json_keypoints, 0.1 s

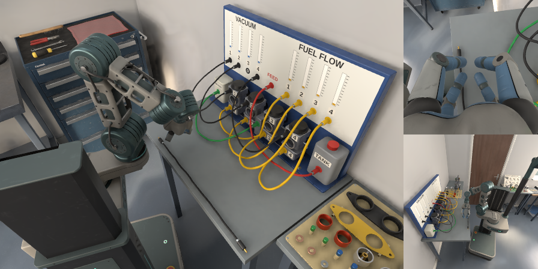R 175 -327 118, 58 15 -80, -41 -80 -44, 29, tips 0 -24 158, 24 0 158, 0 24 158, -24 0 157. Base. Camera -591 -283 800, 70 -14 -70, -26 -96 -7
{"arm": {"points": [105.7, -345.2, 214.5, 185.1, -307.8, 129.1, 165.2, -347.0, 107.5], "thumb": [0.0, -24.0, 157.7], "index": [23.6, 0.0, 157.6], "middle": [0.0, 23.9, 157.6], "ring": [-23.9, 0.0, 157.3]}, "base": [0.0, 0.0, 0.000]}

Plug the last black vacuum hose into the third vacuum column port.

{"arm": {"points": [97.2, -332.9, 189.3, 179.9, -291.3, 109.2, 163.1, -331.1, 86.1], "thumb": [0.0, -24.4, 157.1], "index": [23.2, 0.0, 157.6], "middle": [0.0, 24.5, 157.5], "ring": [-24.4, 0.0, 158.0]}}
